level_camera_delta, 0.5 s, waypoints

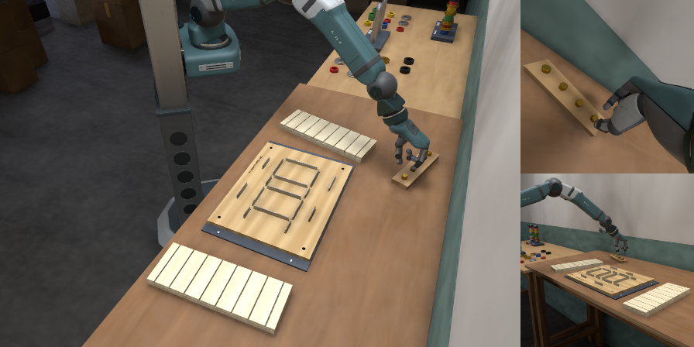R 411 700 830, 0 100 -2, 80 -1 -61, 14, tips 15 27 125, 15 67 125, 6 44 74. Base. Camera 769, 0 66 75, 100 0 0

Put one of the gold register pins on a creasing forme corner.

R502536492503503500501t500500500i500500500m500500500
